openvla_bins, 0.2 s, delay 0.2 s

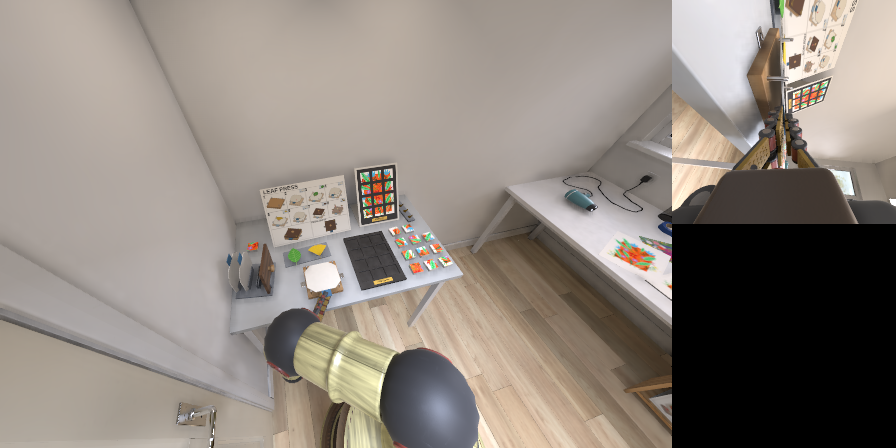R -47 300 930, 33 -61 72, -2 -77 -64, 1. Base. Camera 929, 0 -68 -73

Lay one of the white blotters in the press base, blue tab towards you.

128 128 128 128 128 128 31 128 128 128
